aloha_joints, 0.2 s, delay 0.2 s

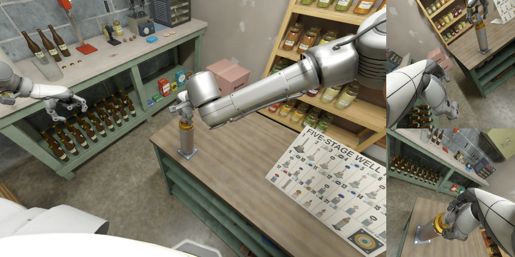R joints 102 22 -106 109 45 -50 94, 552 180 246, 2 -1 -100, 78 63 1, 48, tips 13 18 134, 25 83 135, 7 83 135, -11 43 71. L joints -32 86 27 107 109 -56 -30, 434 599 253, -4 -6 -100, -86 50 0, 37, tips 13 -14 128, 16 -88 129, 7 -47 80, -11 -43 71. Torso joints 874. Base. Camera 129 26 709, 62 18 -76, 28 -96 0
[-0.556, 1.500, 0.478, 1.867, 1.906, -0.978, -0.520, 0.36, 0.013, -0.014, 0.128, 0.016, -0.088, 0.129, 0.007, -0.047, 0.080, -0.011, -0.043, 0.071, 1.782, 0.383, -1.842, 1.911, 0.789, -0.867, 1.648, 0.46, 0.013, 0.018, 0.134, 0.025, 0.083, 0.135, 0.007, 0.083, 0.135, -0.011, 0.043, 0.071, 0.874, 0.000, 0.000, 0.000]

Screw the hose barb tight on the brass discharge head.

[-0.560, 1.500, 0.487, 1.867, 1.908, -0.983, -0.520, 0.36, 0.013, -0.014, 0.128, 0.016, -0.088, 0.129, 0.007, -0.047, 0.080, -0.011, -0.044, 0.070, 1.900, 0.414, -2.017, 1.820, 0.978, -0.254, 1.056, 0.35, 0.014, 0.024, 0.134, 0.025, 0.078, 0.135, 0.007, 0.076, 0.135, -0.011, 0.044, 0.070, 0.872, 0.000, 0.000, 0.000]
